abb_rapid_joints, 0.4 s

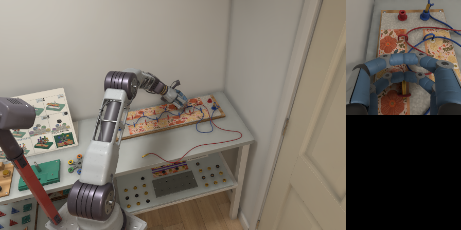R joints -18 57 72 119 -46 15, 1078 91 53, 50 -50 -71, -70 -72 2, 0, tips 18 -4 131, 18 5 131, -18 6 132, -18 -6 132. Torso joints 376. Camera -12 -548 1082, 62 41 -66, 51 -86 -5
MoveAbsJ [-18.2,56.6,72.4,118.9,-46.3,14.6], vmax, fine, tool0;
g_MoveTo 0.0;
Set_thumb [18.4,-4.1,130.7];
Set_index [18.4,4.9,130.9];
Set_middle [-18.4,6.4,132.2];
Set_ring [-18.4,-5.7,132.2];
Set_torso [375.9];

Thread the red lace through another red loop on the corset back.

MoveAbsJ [-19.3,56.6,74.6,117.4,-46.0,17.7], vmax, fine, tool0;
Set_thumb [18.4,9.9,117.7];
Set_index [18.4,-19.1,110.9];
Set_middle [-18.4,-18.6,110.3];
Set_ring [-18.4,19.3,110.2];
